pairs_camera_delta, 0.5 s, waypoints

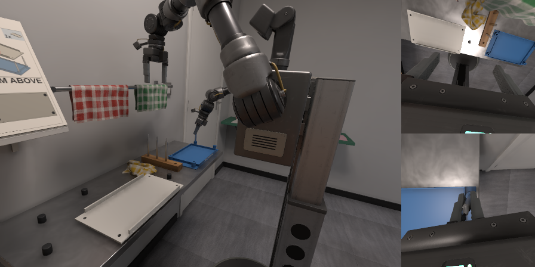R -37 -7 1406, -40 85 33, 24 -26 94, 11. L -189 -228 838, -7 96 28, 39 -23 89, 110. Base. Camera 487, 7 -96 -28

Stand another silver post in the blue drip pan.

R: position x=+0 y=+2 z=+1 rotation rx=-0.1 ry=+0.0 rz=+0.0 grip=+25 | L: position x=+0 y=+0 z=+1 | base forward=+0 left=+0 turn_left=+0.0
